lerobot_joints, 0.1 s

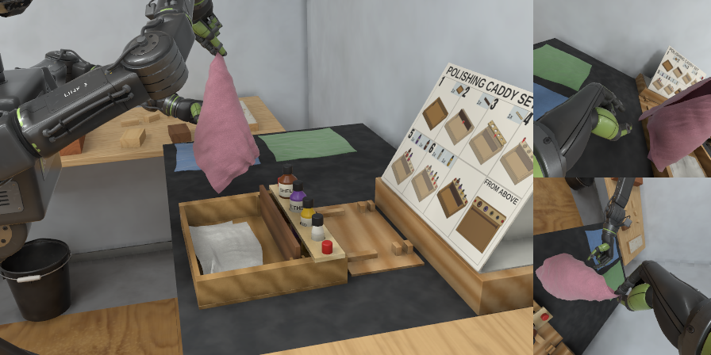R joints 111 -2 -66 68 93 -80 -44, 483 150 372, 56 0 -83, -27 95 -19, 0, tips 10 41 124, 20 46 124, 6 45 63, -10 43 56, -22 42 51. L joints 106 87 -122 121 -118 5 -83, 478 250 162, 28 -88 -39, -95 -31 1, 13, tips 15 -27 125, 15 -66 125, 6 -43 74, -10 -40 67, -22 -39 59. Torso joints 362. Base. Camera 332 -1124 591, 18 91 -39, 98 -21 -5
{"right_j1.pos": 110.6, "right_j2.pos": -1.7, "right_j3.pos": -66.2, "right_j4.pos": 67.8, "right_j5.pos": 93.3, "right_j6.pos": -79.5, "right_j7.pos": -44.4, "right_grip.pos": 0, "right_thumb_x.pos": 9.8, "right_thumb_y.pos": 41.4, "right_thumb_z.pos": 124.0, "right_index_x.pos": 19.9, "right_index_y.pos": 46.2, "right_index_z.pos": 124.1, "right_middle_x.pos": 6.4, "right_middle_y.pos": 45.0, "right_middle_z.pos": 62.7, "right_ring_x.pos": -10.0, "right_ring_y.pos": 43.3, "right_ring_z.pos": 55.8, "right_little_x.pos": -22.0, "right_little_y.pos": 42.1, "right_little_z.pos": 51.0, "left_j1.pos": 106.5, "left_j2.pos": 87.2, "left_j3.pos": -121.9, "left_j4.pos": 121.0, "left_j5.pos": -117.8, "left_j6.pos": 5.2, "left_j7.pos": -83.0, "left_grip.pos": 13, "left_thumb_x.pos": 14.9, "left_thumb_y.pos": -27.0, "left_thumb_z.pos": 124.8, "left_index_x.pos": 14.8, "left_index_y.pos": -66.2, "left_index_z.pos": 125.2, "left_middle_x.pos": 6.4, "left_middle_y.pos": -43.3, "left_middle_z.pos": 74.3, "left_ring_x.pos": -9.9, "left_ring_y.pos": -40.0, "left_ring_z.pos": 66.5, "left_little_x.pos": -21.7, "left_little_y.pos": -38.9, "left_little_z.pos": 59.3, "t1.pos": 361.9, "forward.pos": 0.0, "left.pos": 0.0, "turn_left.pos": 0.0}

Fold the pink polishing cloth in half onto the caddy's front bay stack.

{"right_j1.pos": 110.1, "right_j2.pos": -1.3, "right_j3.pos": -66.7, "right_j4.pos": 68.8, "right_j5.pos": 93.1, "right_j6.pos": -78.9, "right_j7.pos": -44.0, "right_grip.pos": 1, "right_thumb_x.pos": 16.5, "right_thumb_y.pos": 52.6, "right_thumb_z.pos": 119.8, "right_index_x.pos": 19.7, "right_index_y.pos": 36.8, "right_index_z.pos": 119.7, "right_middle_x.pos": 6.4, "right_middle_y.pos": 45.0, "right_middle_z.pos": 62.6, "right_ring_x.pos": -9.8, "right_ring_y.pos": 43.6, "right_ring_z.pos": 55.4, "right_little_x.pos": -21.6, "right_little_y.pos": 42.1, "right_little_z.pos": 50.9, "left_j1.pos": 90.4, "left_j2.pos": 84.7, "left_j3.pos": -107.2, "left_j4.pos": 121.6, "left_j5.pos": -154.4, "left_j6.pos": 7.9, "left_j7.pos": -47.1, "left_grip.pos": 13, "left_thumb_x.pos": 15.1, "left_thumb_y.pos": -27.1, "left_thumb_z.pos": 124.3, "left_index_x.pos": 14.6, "left_index_y.pos": -66.2, "left_index_z.pos": 125.2, "left_middle_x.pos": 6.2, "left_middle_y.pos": -43.6, "left_middle_z.pos": 74.0, "left_ring_x.pos": -9.9, "left_ring_y.pos": -40.6, "left_ring_z.pos": 65.9, "left_little_x.pos": -21.5, "left_little_y.pos": -38.9, "left_little_z.pos": 59.2, "t1.pos": 369.4, "forward.pos": 0.0, "left.pos": 0.1, "turn_left.pos": 0.0}
